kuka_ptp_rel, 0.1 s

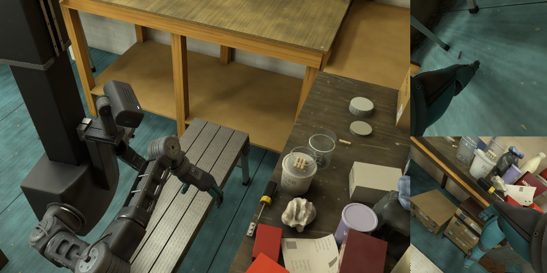R joints 122 27 -84 110 -93 95 -97, 438 -8 845, 0 0 -100, 100 0 0, 96, tips 15 -12 123, 21 106 124, 4 106 125, -13 107 122. L joints -31 25 1 64 5 -24 66, 118 501 26, -18 -23 -96, -52 -80 29, 27, tips 55 -104 75, 27 -142 99, 4 -150 106, -18 -145 98. Torso joints 13. Base. Camera 640 -724 1832, -18 69 -70, 97 25 0

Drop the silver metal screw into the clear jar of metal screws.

L: PTP_REL {A1 -0.66, A2 0.52, A3 0.13, A4 1.07, A5 0.59, A6 -0.49, A7 -0.06}
